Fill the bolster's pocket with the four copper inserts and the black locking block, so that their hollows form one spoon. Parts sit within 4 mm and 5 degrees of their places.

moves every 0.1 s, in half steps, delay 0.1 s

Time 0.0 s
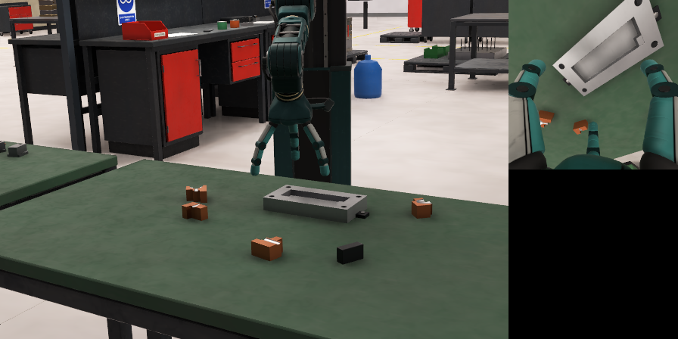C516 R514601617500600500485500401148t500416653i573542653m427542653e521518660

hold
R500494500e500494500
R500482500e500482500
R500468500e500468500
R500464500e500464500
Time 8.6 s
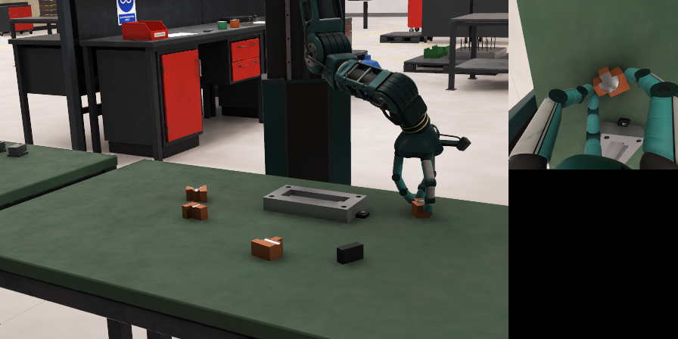C516 R580619609500600500422500437033t500491653i548528654m491505653e538547655

Ri480488498m502499499
Rt500502499m504498498
Rt500503499m505497497
Rt500504499m507496497
Rt500505498m508495496
Rt500505498m509495496
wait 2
R500492500
R501482498498500499500
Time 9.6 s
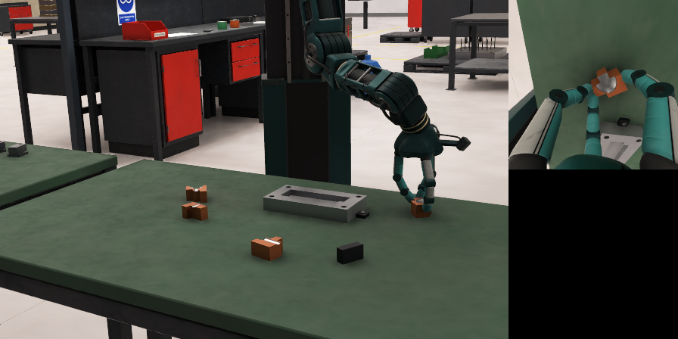C516 R580619609500600500422500437032t500491653i547527654m492504653e538547656

R503458490495498497500
R505438484490494494500
R498420476479474492500
R488420469469454493500
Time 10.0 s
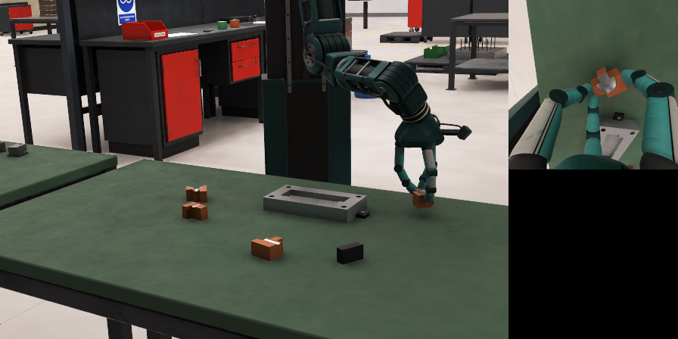C516 R581610607503600495424499435032t500491653i547527654m492505653e537548657

R481438461461442495500
R478464459459440499500
R476480455458440503500
R472486450458442508500
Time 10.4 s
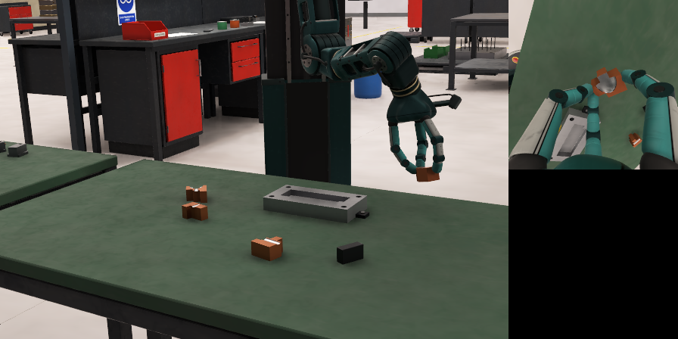C516 R577599598512595472455480413032t500491653i547527654m492505653e536548659

R466488452457442514500
R460488457459442518500
R452490464464442525500
R445494472470444531500
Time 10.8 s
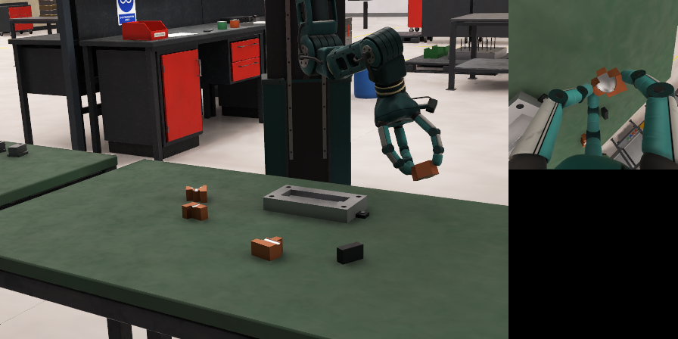C516 R570597588520586452496452412032t500491653i547527654m492505653e534549661

R439496482477442538500
R436498490484442539500
R432500501491442542500
R432502513499444541500
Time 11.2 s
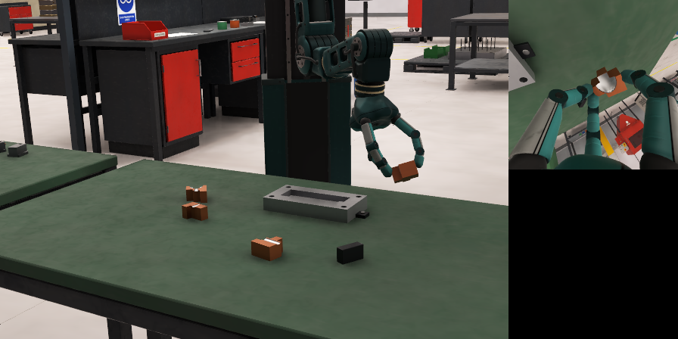C516 R558596584519583448543445428032t500491653i547527654m492505653e533549664

R432506524508444542500
R434508533516444540500
R439510540522444537500
R443512545526444534500
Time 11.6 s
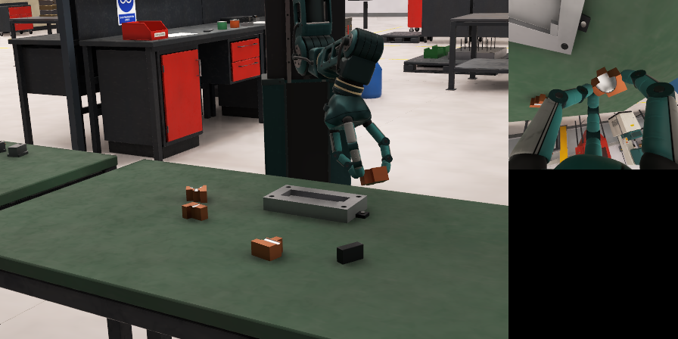C516 R545598588514590458577464448032t500491653i547527654m492504653e532549666

R448514548531442530500
R451516550533442527500
R460522548533450520500
R470528543528460515500
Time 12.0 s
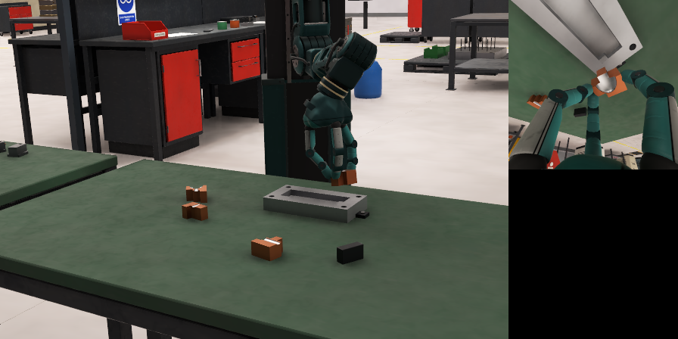C516 R534601598506598482598491480032t500491653i547527654m492504653e531549669

R481534531521476508500
R491534523514490504500
R497522512508498502500
hold
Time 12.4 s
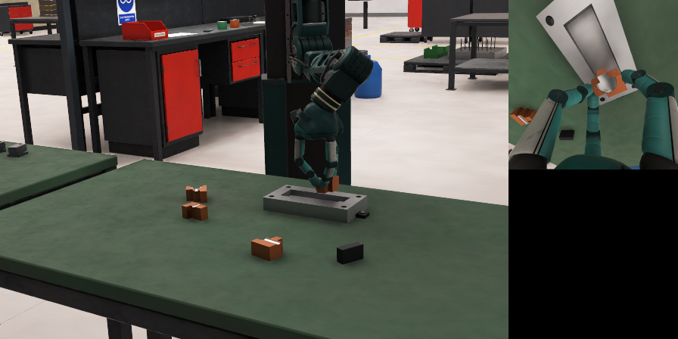C516 R529608606501600499600499499032t500491653i547527654m492504653e530549670

hold
hold
R503500499498500499500
R507500500497500501500
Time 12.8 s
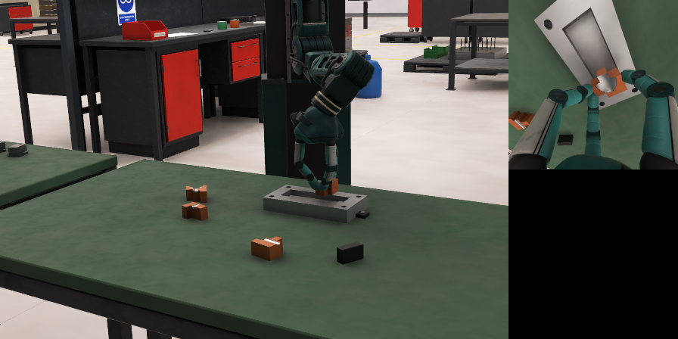C516 R529609606500600499600500499032t500491653i547527654m492504653e530549670

R510502499495498501500
R511502497493498503500
R511502497493500503500
R512502496493500503500
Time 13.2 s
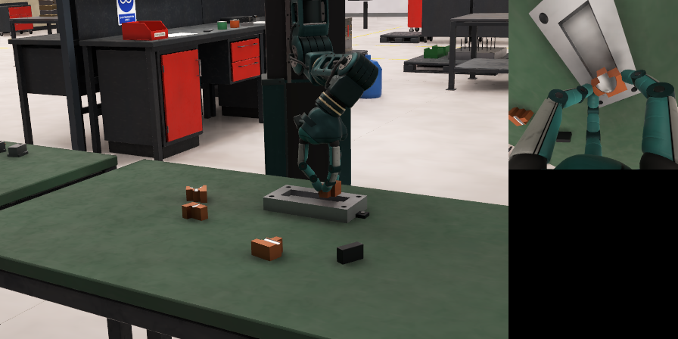C516 R531610605498600495600502499032t500491653i547527654m492504653e530550671

R509504496493500503500
R507506497
R503506499
R502504504
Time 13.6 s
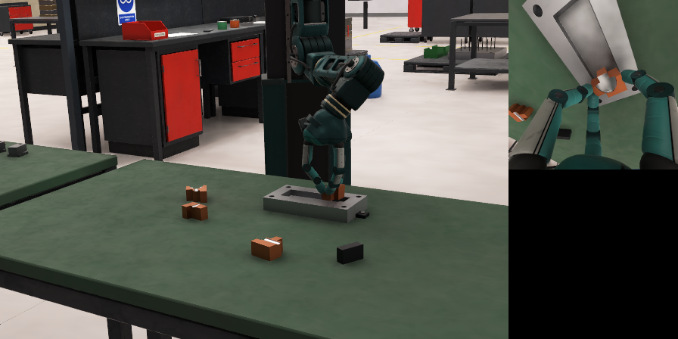C516 R532611605496600492600504499032t500491653i547527654m492504653e530550672

R502504504501500498500
R499504502508500495500
R498506496515500490500
R498508496514500492500
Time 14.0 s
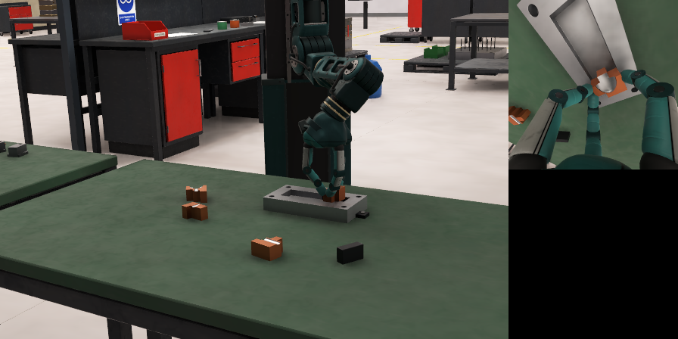C516 R532612605499600497600501499032t500491653i547527654m492505653e531549670

R500510500
R503510499
R504508500
R507504497
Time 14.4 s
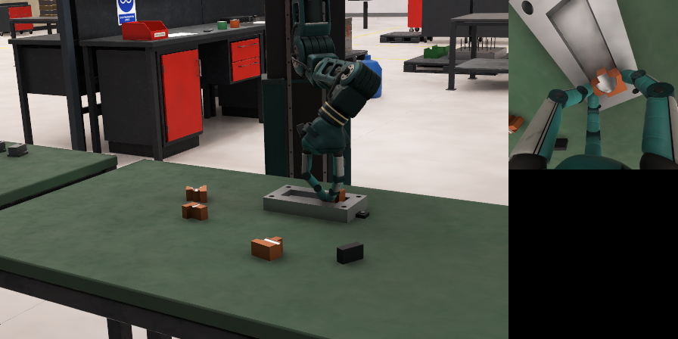C516 R533615605501600499600499499032t500491653i547527654m492505653e531549668

R509502496
R510500495
R510498495
R510498495
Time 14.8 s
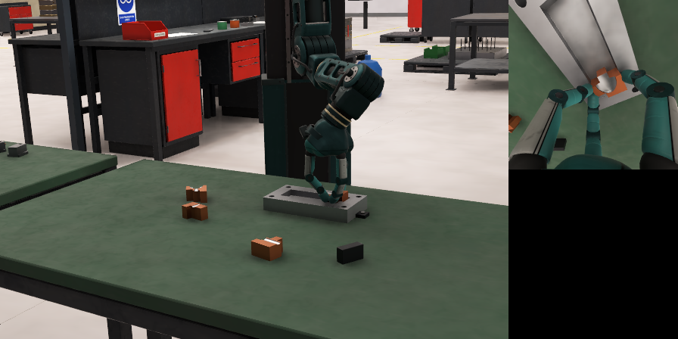C516 R534615604501600500600499500032t500491653i547527654m492504653e532549667

R508498495
R504500498
Rt500501499m501500499
Rm501500498
